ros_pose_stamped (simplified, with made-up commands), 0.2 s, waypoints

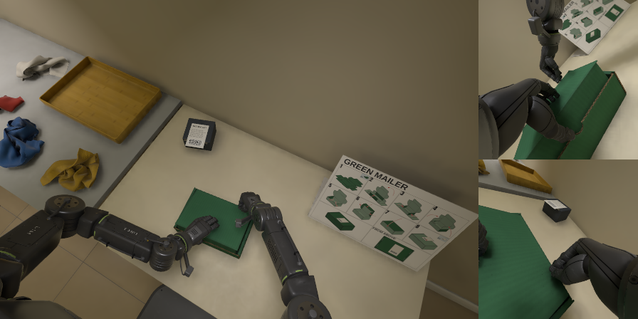R 567 -61 94, -16 20 -97, 79 61 0, 0, tips 12 38 103, 19 42 105, 4 40 104, -10 42 102, -23 44 92. L 429 -5 109, 24 -8 -97, -93 28 -25, 63, tips 11 -3 105, 17 -78 105, 3 -79 105, -10 -78 102, -23 -79 90. Base. Camera 301 -186 1036, 41 21 -89, 47 -88 1
right_pose: {position: {x: 0.5672, y: -0.0608, z: 0.0944}, orientation: {x: -0.436, y: -0.890, z: -0.056, w: 0.117}}
right_gripper: {position: 0.0000}
right_thumb: {thumb_x: 0.0122, thumb_y: 0.0379, thumb_z: 0.1030}
right_index: {index_x: 0.0191, index_y: 0.0417, index_z: 0.1054}
right_middle: {middle_x: 0.0037, middle_y: 0.0398, middle_z: 0.1041}
right_ring: {ring_x: -0.0105, ring_y: 0.0422, ring_z: 0.1020}
right_little: {little_x: -0.0230, little_y: 0.0442, little_z: 0.0919}
left_pose: {position: {x: 0.4292, y: -0.0052, z: 0.1093}, orientation: {x: -0.593, y: 0.796, z: -0.102, w: 0.073}}
left_gripper: {position: 0.0635}
left_thumb: {thumb_x: 0.0113, thumb_y: -0.0026, thumb_z: 0.1046}
left_index: {index_x: 0.0175, index_y: -0.0784, index_z: 0.1048}
left_middle: {middle_x: 0.0032, middle_y: -0.0789, middle_z: 0.1052}
left_ring: {ring_x: -0.0103, ring_y: -0.0776, ring_z: 0.1022}
left_little: {little_x: -0.0230, little_y: -0.0792, little_z: 0.0901}
base: {forward: 0.0000, left: 0.0000, turn_left: 0.000}

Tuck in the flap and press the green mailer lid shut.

right_pose: {position: {x: 0.5665, y: -0.0617, z: 0.0916}, orientation: {x: -0.436, y: -0.890, z: -0.056, w: 0.118}}
right_thumb: {thumb_x: 0.0140, thumb_y: 0.0484, thumb_z: 0.0988}
right_index: {index_x: 0.0171, index_y: 0.0331, index_z: 0.1025}
right_middle: {middle_x: 0.0038, middle_y: 0.0375, middle_z: 0.1033}
right_ring: {ring_x: -0.0105, ring_y: 0.0429, ring_z: 0.1020}
right_little: {little_x: -0.0229, little_y: 0.0446, little_z: 0.0919}
left_pose: {position: {x: 0.4216, y: -0.0110, z: 0.1093}, orientation: {x: -0.594, y: 0.804, z: -0.020, w: 0.016}}
left_gripper: {position: 0.0624}
left_thumb: {thumb_x: 0.0122, thumb_y: -0.0021, thumb_z: 0.1046}
left_index: {index_x: 0.0181, index_y: -0.0764, index_z: 0.1050}
left_middle: {middle_x: 0.0036, middle_y: -0.0773, middle_z: 0.1054}
left_ring: {ring_x: -0.0103, ring_y: -0.0777, ring_z: 0.1022}
left_little: {little_x: -0.0230, little_y: -0.0793, little_z: 0.0904}
base: {forward: -0.0001, left: -0.0001, turn_left: 0.000}
